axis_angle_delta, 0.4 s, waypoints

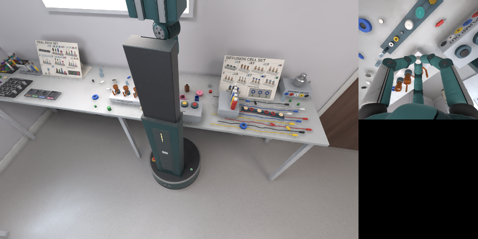R 217 243 190, -5 0 -100, -96 -28 5, 10, tips 0 -14 152, 12 7 152, -10 6 152. Base. Camera -715 -316 986, 58 20 -79, 29 -96 -3

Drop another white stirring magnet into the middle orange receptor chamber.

position: -5.6 9.8 1.1; rotation: 0.09 0.09 0.99 29.8; gripper: 0.0; thumb: 0.0 0.7 -0.3; index: -1.0 -0.6 -0.5; middle: 0.9 -0.6 -0.5
base: 0.0 0.0 0.0
